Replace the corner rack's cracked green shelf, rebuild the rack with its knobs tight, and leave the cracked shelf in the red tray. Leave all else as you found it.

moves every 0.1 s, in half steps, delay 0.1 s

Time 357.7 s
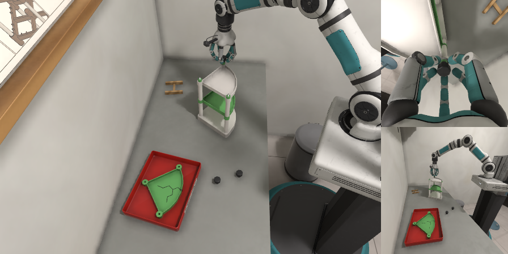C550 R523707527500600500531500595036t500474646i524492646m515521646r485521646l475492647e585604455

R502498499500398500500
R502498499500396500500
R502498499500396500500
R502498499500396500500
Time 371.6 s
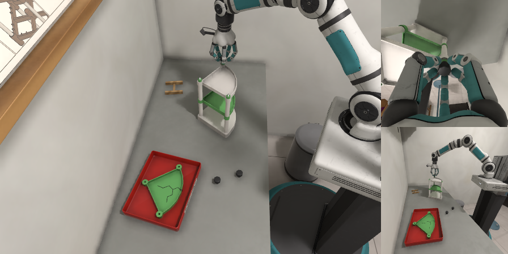C550 R523707526501600500593499537034t500476646i523493647m514520646r485521646l476492647e585604455

R502498499498398501500
R502498499498398501500t500499501i501500500
R502498499500396500500
R502498499500396500500
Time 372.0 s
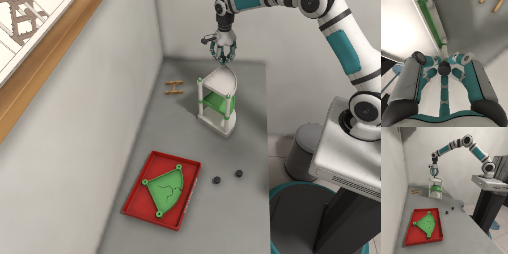C550 R523707526500600500541500591036t500475646i524492647m515521646r485521646l475492646e585604455

R502498499500396500500
R502500499500396500500
R502498499500398500500
R502498499500398500500
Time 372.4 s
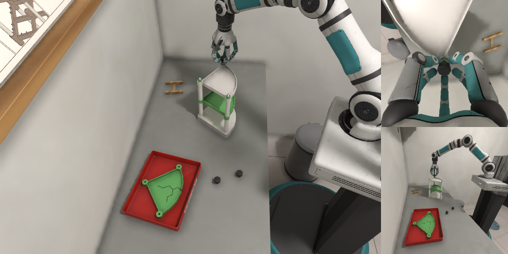C550 R523707527500600500474500596036t500474647i525492647m515521646r485521646l475492646e585604455

R502498499500396500500
R504498498500396500500
R502498499500396500500
R502498499500396500500
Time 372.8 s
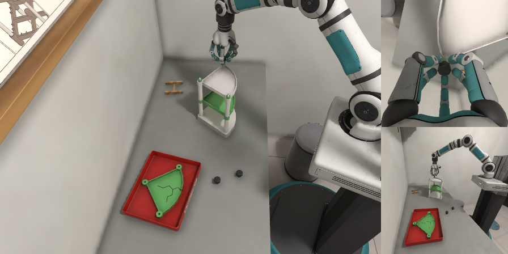C550 R523707526500600500409500542036t500474647i525492647m515521646r485521646l475492646e585604455

R502498499500398500500
R502498499500398500500
R502498499500396500500
R502498499500396500500
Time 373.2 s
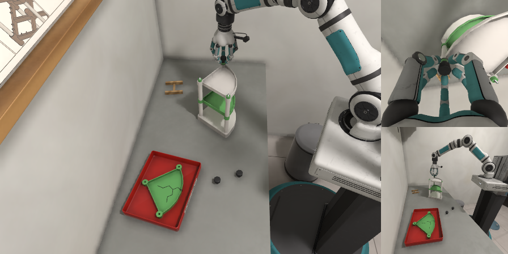C550 R523707526500600499406500466036t500474647i525492647m515521646r485521646l475492646e585605455

R502498499500396500500
R502498499500396500500
R502498499501408502500
R502498499501444502500
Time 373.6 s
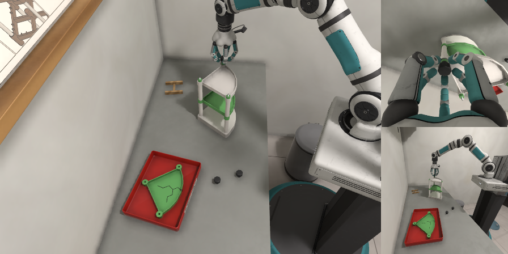C550 R524707526500600499457500410036t500474647i525492647m515521646r485521646l475492646e584605455

hold
hold
Rt500501500
Rt500504500i496501500m498498501r502497501l503501501
Rt500505500i493502500m496495501r504494501l506502501
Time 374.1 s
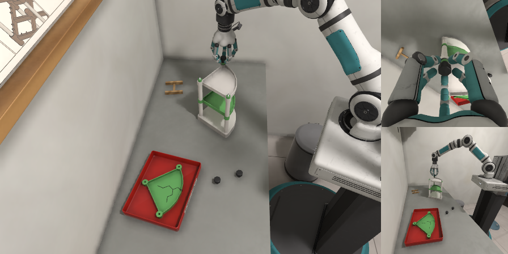C550 R523707527500600500480500402036t500474647i525492647m515521646r485521646l475492646e585605455

Rt500505500i495502500m496495500r503496500l505501500
R502498499500508500500t500505500i495502500m497495500r503495500l506502500
R502498499500544500500t500501500i498501499m498497499r502497499l503501499
R502498499500582500500t500507496i490503494m493491494r507490494l511503494
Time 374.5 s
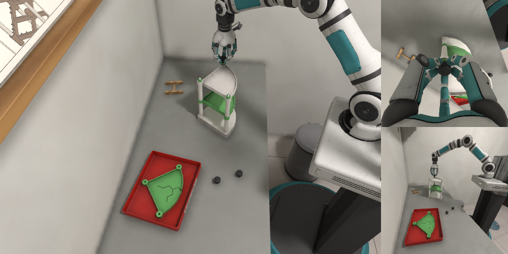C550 R524707527500600500478500402027t500479647i520493647m513518648r487518648l480493647e585605455

R502498499500600500500t500513492i482506489m488484488r511483488l518505489
R502498499500602500500t500516490i478508486m485481485r514480485l522507486
R502496499500604500500t500515491
R502496499500604500500l521506487
